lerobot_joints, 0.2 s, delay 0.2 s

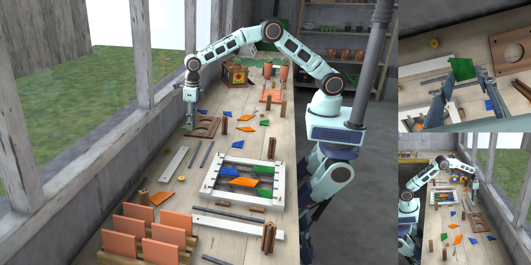R joints -12 49 11 69 -10 63 22, 622 193 125, 2 0 -100, 3 -100 0, 51. Torso joints 384. Base. Camera 257 1455 708, 23 -87 -43, -97 -26 1
{"j1.pos": -12.0, "j2.pos": 48.6, "j3.pos": 11.1, "j4.pos": 68.9, "j5.pos": -9.7, "j6.pos": 62.5, "j7.pos": 21.8, "grip.pos": 37, "t1.pos": 384.3, "forward.pos": 0.0, "left.pos": 0.0, "turn_left.pos": 0.0}

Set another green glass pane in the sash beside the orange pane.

{"j1.pos": -19.2, "j2.pos": 38.0, "j3.pos": 11.8, "j4.pos": 84.7, "j5.pos": -8.7, "j6.pos": 58.1, "j7.pos": 31.7, "grip.pos": 33, "t1.pos": 384.3, "forward.pos": 0.0, "left.pos": 0.0, "turn_left.pos": 0.0}
